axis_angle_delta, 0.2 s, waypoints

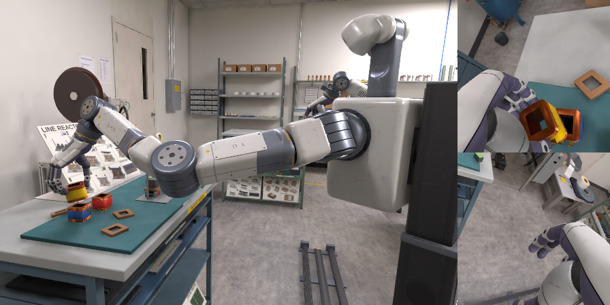R 469 -367 1125, 0 -1 -100, 100 0 0, 66, tips 15 6 125, 24 87 126, 6 87 126, -9 40 66, -21 39 60. L 605 624 982, 6 -17 -98, -22 -96 15, 45, tips 15 -16 124, 21 -76 126, 4 -76 125, -13 -69 122, -28 -71 109. Base. Camera -257 814 1223, 73 -66 -18, -66 -75 2

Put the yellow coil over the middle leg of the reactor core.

right position: -0.1 -0.1 0.0; rotation: 0.75 -0.66 0.04 0.1; thumb: 0.0 0.0 0.0; index: 0.0 0.1 0.0; middle: 0.0 0.0 0.0; ring: 0.0 0.0 0.0; little: -0.1 0.0 -0.1
left position: 3.2 -5.3 0.9; rotation: 0.22 0.07 -0.97 6.7; gripper: 3.0; thumb: 0.1 -2.1 -0.4; index: 0.0 1.3 -0.2; middle: 0.0 0.8 -0.2; ring: 0.0 0.1 0.0; little: 0.0 0.0 0.0
base: 0.0 0.0 0.0
